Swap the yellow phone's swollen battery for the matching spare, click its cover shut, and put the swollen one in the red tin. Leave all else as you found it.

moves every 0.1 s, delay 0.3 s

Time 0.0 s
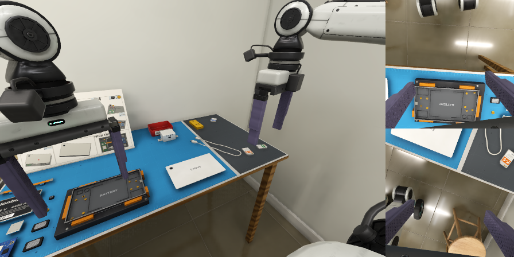C527 R551553344500600500577500563128e604498292 L447563303500600500423500436128e412508238

hold
B504500501
B513500503
B526500505
B539500507
B549500509
B556501510
B560501511
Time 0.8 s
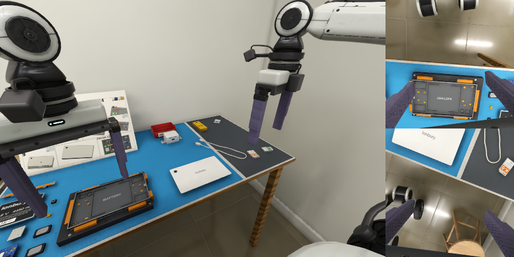C527 R551553344500600500577500563128e604498293 L447563303500600500423500436128e412508238

B562501512
B560500512
B555500510
B547501508
B537501507
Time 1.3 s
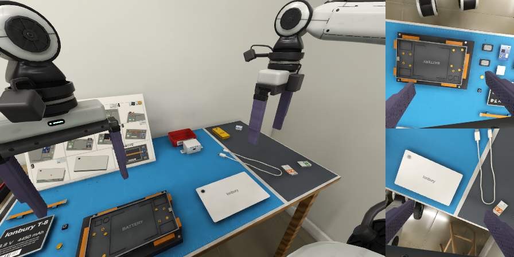C527 R551553344500600500577500563128e607498289 L447563303500600500423500436128e414508236

B525500505
B512500503
hold
hold
hold
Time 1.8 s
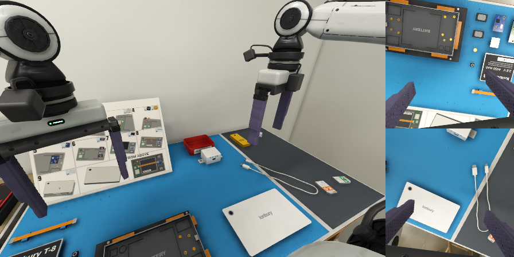C527 R552553344500600500577500563128e605498292 L447563303500600500423500436128e412508238

hold
hold
hold
R502506510501501500460
R503512521501502501460
R504518531502503502460
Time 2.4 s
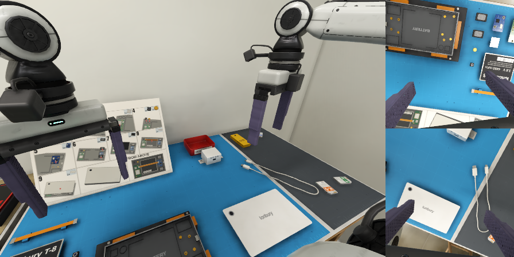C527 R551553344500600500577500563128e604498292 L447563303500600500423500436128e412508238

R505522539503504502500
R506523543503505501500
R506524544504505501460
R506524544504504502471
R506524544504504502500
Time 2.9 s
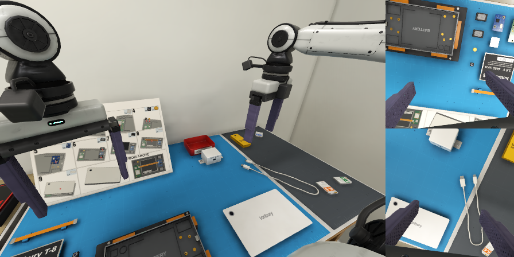C527 R554562360497600503581500559100e603502299 L447563303500600500423500436128e412508238

R506524544504505502500e487507520
R506524544504505502500
R506524545504504502500
R505525545504504502500
R505524545505505501500
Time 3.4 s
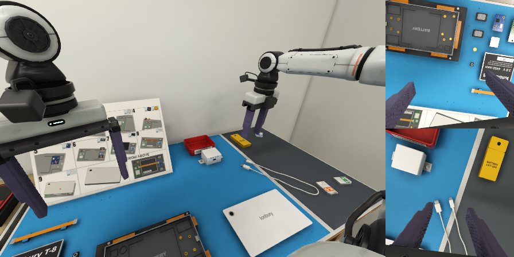C527 R557575384495600508586500551061e597507311 L447563303500600500423500436128e412508238

R505523544505505502500
R505522543504504502500
R504521541504504502500
R502517533503503501500
R501511523503502501500
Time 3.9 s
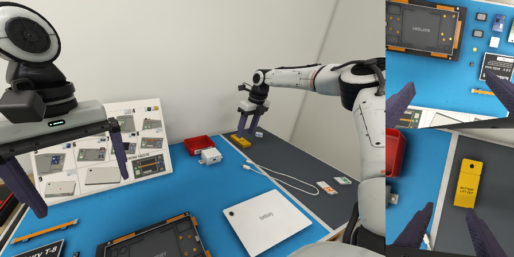C527 R560588406493599514590500545061e585514324 L447563303500600500423500436128e412508238

R500505513
hold
R499500501
hold
R500501500
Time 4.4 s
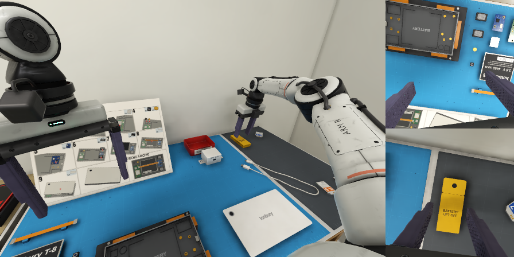C527 R562596421492598519592500540061e572524333 L447563303500600500423500436128e412508238

R501508501
R502515502500501500500
R502517502
R501514501
R500510500
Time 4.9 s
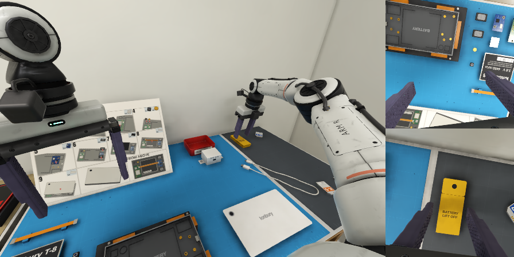C527 R562598421492598519592500540061e572525333 L447563303500600500423500436128e412508238

R499507500
hold
R500501500
R500500500500500500475
hold
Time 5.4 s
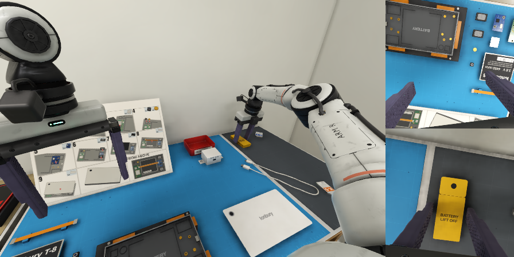C527 R563604421492598519592500539061e572528334 L447563303500600500423500436128e412508238

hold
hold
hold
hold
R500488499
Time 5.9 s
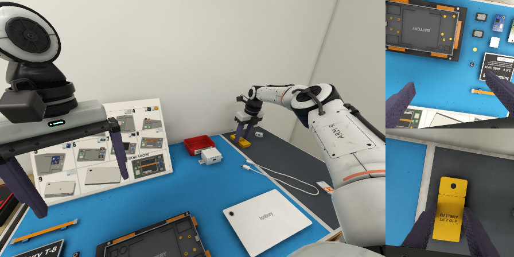C527 R563604421492598519592500539047e572528334 L447563303500600500423500436128e412508238

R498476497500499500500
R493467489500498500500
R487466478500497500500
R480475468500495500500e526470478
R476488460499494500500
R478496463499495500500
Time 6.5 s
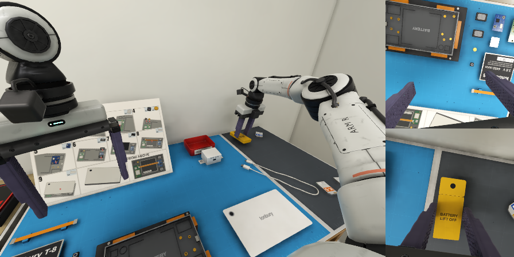C527 R560593418491598520591500541048e575523332 L447563303500600500423500436128e412508238

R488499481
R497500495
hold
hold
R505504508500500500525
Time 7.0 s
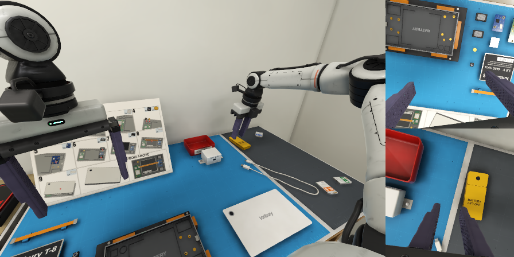C527 R551588403490598519588499548036e587512322 L447563303500600500423500436128e412508238

R509509518
R513514526500501500500
R515515529
R513513525500501500500
R510510519
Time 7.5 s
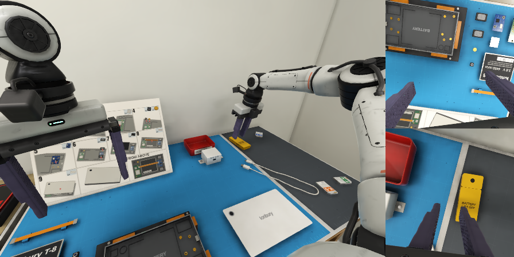C527 R553590407490598519588500548036e585514324 L447563303500600500423500436128e412508238

R505505510
hold
hold
hold
R502507501
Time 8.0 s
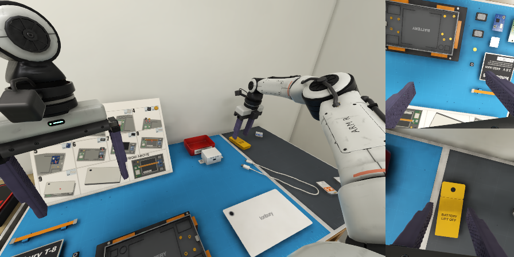C527 R559596418491598518589500546061e575522331 L447563303500600500423500436128e412508238

R503514501
R502516501
R501513500
R500510500
R500507500
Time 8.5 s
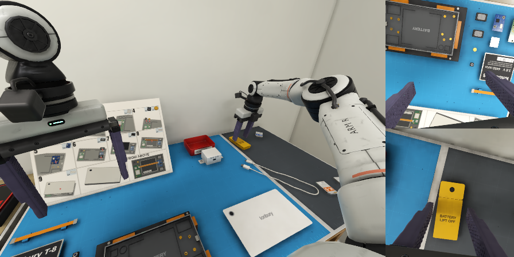C527 R560600418491598518589500546061e575523332 L447563303500600500423500436128e412508238

hold
hold
R500500500500500500475
hold
hold
hold
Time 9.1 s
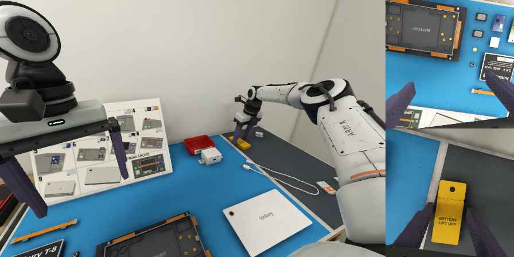C527 R560604418491598519589500546061e575525332 L447563303500600500423500436128e412508238

hold
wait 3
R499488499
R497475496
R491466486500498500500
R485465475500497500500
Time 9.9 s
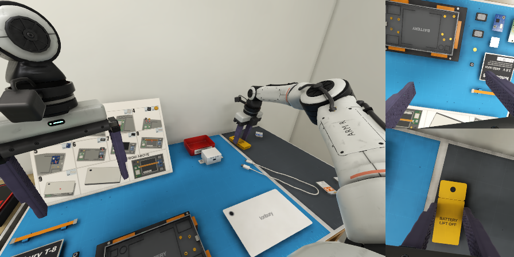C527 R560604418491598519589500546047e575525332 L447563303500600500423500436128e412508238

R479475465500496500500e524476479
R474489458499495500500e524482479 L501500501500499500460
R471497455499495501500e522488481 L506503504500496497460
R471499455499495501500 L513507508499493494460
R471500454499495500500 L520511514498489491500
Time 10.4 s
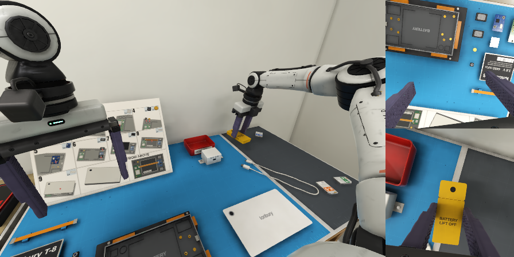C527 R552588406490598519586499551047e584514325 L447563303500600500423500436128e412508238

R471500454499495500500 L527514520498484488460
R471501455499495500500 L533518525498479484460
R471500455499495500500e503490491 L537520528498476482460
R471500454499495500500e500488492 L539521530498475481460
R471501455499495501500e497488494 L541521531498475481460
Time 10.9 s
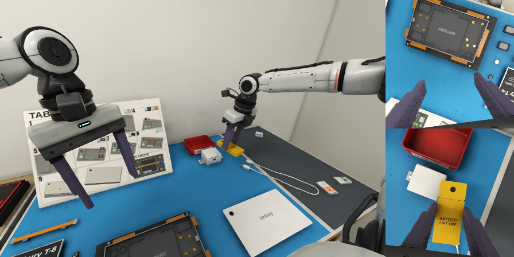C527 R536588380488598518581499559047e594509315 L457568311517599499440509421088e415513243

R472504457499495501500 L541521533498475480460
R474507461499495501500 L540520534498474480460e503526508
R481511471499496500500 L539519534498474480460e502525505
R488514481499497500500 L538519534498474480460e503527506
R492517488 L537519534498475481500e504528504
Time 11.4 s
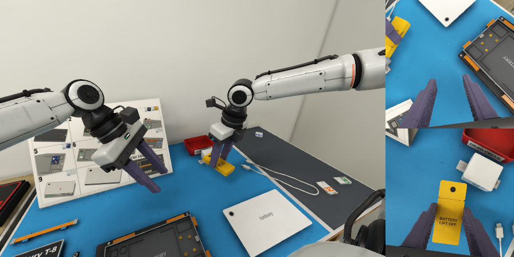C527 R520589356487598517575499566047e593503311 L479580328550586510489518402048e419528251

R494518492 L536518532498476482500e506526504
R497518496 L530516527498479484500e507522503
R498518498 L524513523499483487500e507517502
R499515499 L517509517500487490500
R500510499 L512507512500491494500
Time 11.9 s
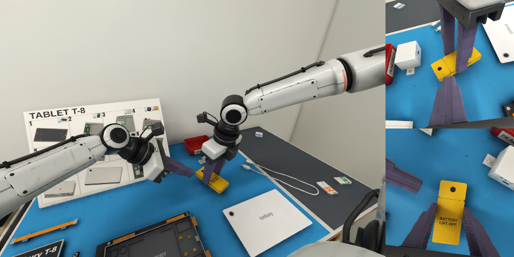C527 R515597347486598515573500568047e589501313 L498590345566568532535509407000e422542255

R500505499 L510510509500496497500
L510515506
L506515504
L503513502
L501511501
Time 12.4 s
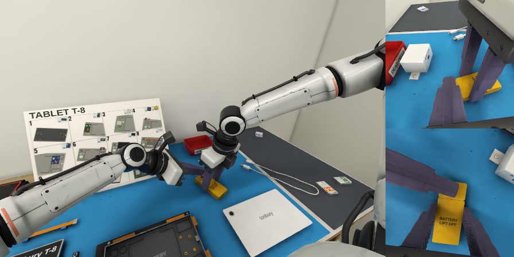C527 R514604347486598515573500568047e587502316 L508597354569557545555500416000e427549257

L500510500
L499510499
hold
hold
R500497501
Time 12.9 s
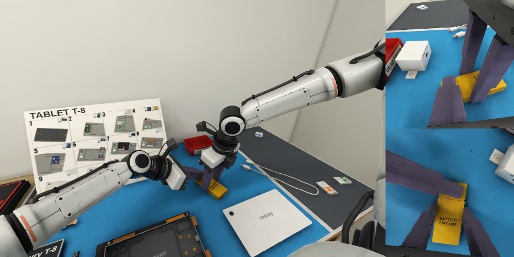C527 R515604347486598515573500568047e586502316 L510601355569556546555500417000e430554258

R500495501
R500492501
R500493500
R500493500
R500492501
R500495501
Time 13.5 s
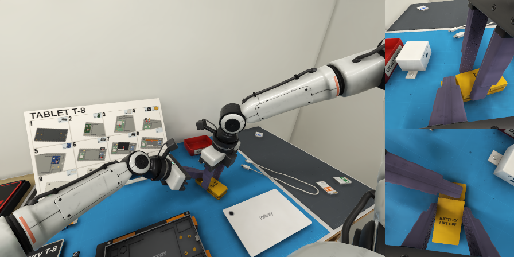C527 R515602347486598516573500568047e587502315 L510601355569555546555500417000e430554258

hold
L499510499
hold
hold
hold
R500501502
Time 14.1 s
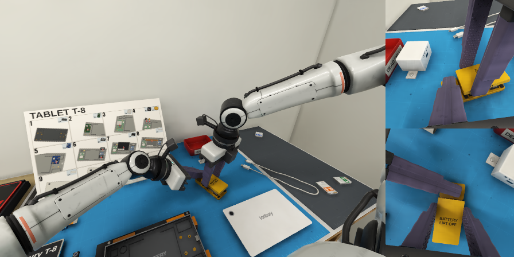C527 R515599347486598515573500568047e588501314 L510601355569555546555500417000e430554258

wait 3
R507499507
R515498515
R522501521
R526505525e517514496
R523507522500500500500e513511497
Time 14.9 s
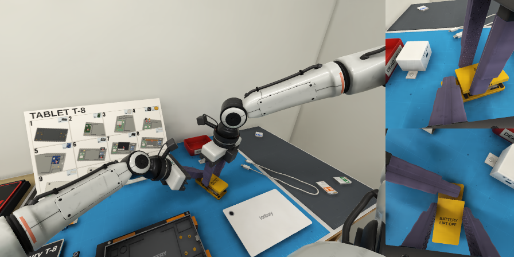C527 R516599348486598516573500568047e589502314 L510601355569555546555500417000e430554258

R518509517
R512512511
R507514507
R503511504
R500507501
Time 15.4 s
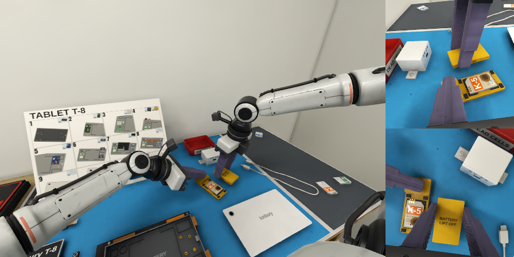C527 R527601359485598515573501569047e598510312 L510601355569555546555500417000e430555258

R500504500
hold
hold
hold
R500501501500500500514
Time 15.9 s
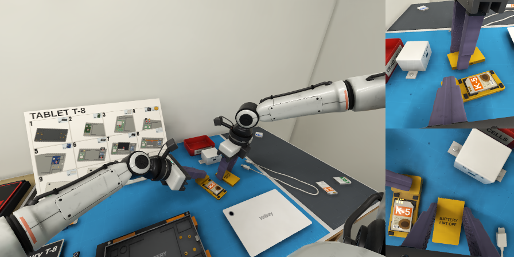C527 R529606361486598515573500568047e598512314 L510601355569555546555500417000e430555258

hold
hold
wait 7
R498495498
R495486495
R489483486500500500495
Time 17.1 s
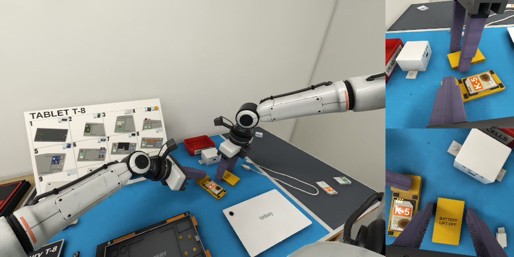C527 R529606361486598515573500568061e598512314 L510601355569555546555500417000e430555258

R480487474
R476494470e487483499
R480501474499500500495e486486501
R486507482e489492504
R491512489499499501496
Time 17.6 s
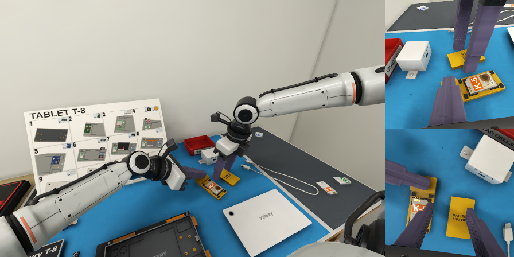C527 R524600354486598516573500568056e597507312 L510601355569555546555500417000e430555258

R495513495
R498510499500500500500
R500505501
R500502501
hold
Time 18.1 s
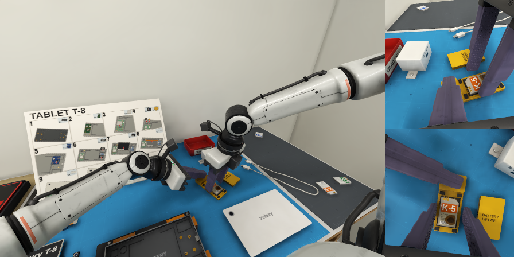C527 R517603345485598515573500569047e591503314 L510601355569555546555500417000e430555258

R500501501500500500495
hold
hold
R500501500500500500495
hold
R500501501500500500495
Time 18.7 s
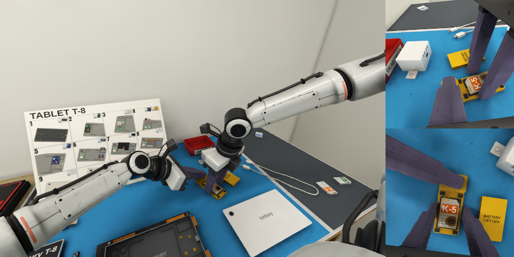C527 R517605345486598515573500569043e590503314 L510601355569555546555500417000e430555258

hold
R500501501499500500495
hold
R500501501500500500495
hold
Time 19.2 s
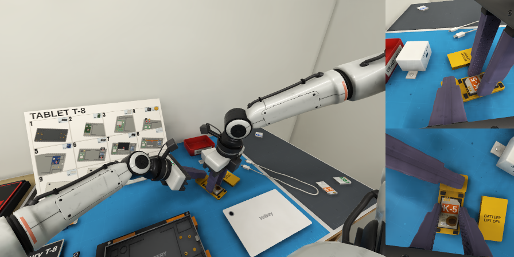C527 R517605345486598516573500569034e590503314 L510601355569555546555500417000e430555258

hold
R500498501
R500496501
R500494501
R500494501
R500495501
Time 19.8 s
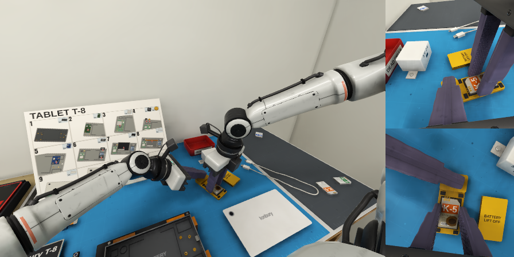C527 R517604344486598515573500569033e590503314 L510601355569555546555500417000e430555257

R500494501
hold
hold
hold
R502490504 L499505498
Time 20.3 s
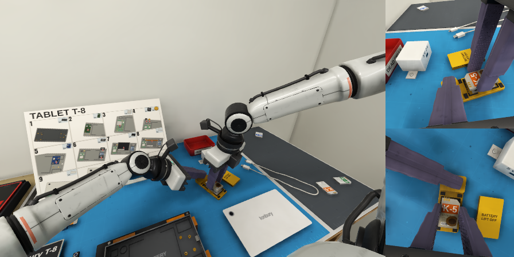C527 R517601345486598515573500569033e591503313 L510601355569555546555500417000e430555258

R506480510 L499501498
R513481523 L499496499
R521486535 L499492499
R525493542 L495487495499500502500
R526498544e504511504 L489485489498500503540
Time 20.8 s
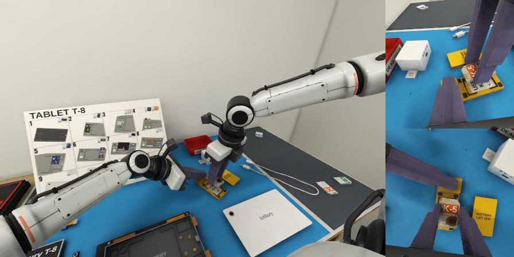C527 R518597346486598515573500569033e593503311 L509601355569556546555500417000e430554257

R526500544e501510506 L483488483496500506540
R526501544e499510508 L480493478493500510540
R525504542 L479496475492500512540e490463494
R523507539501501500500 L478498472491500513540e493463493
R517510529 L476499469490501514522
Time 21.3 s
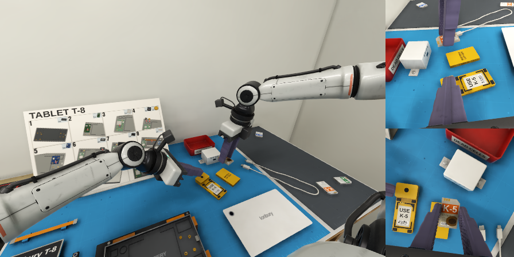C527 R530592366485598514573501569033e598510312 L506595351566560544555500417000e424545256

R511513520 L475500468490501514500
R506515512 L474500467490500514500
R504517508 L474499467490500514500
R503518505 L475498467490501515500e503473491
R501518503 L474499467490501515500e505474492
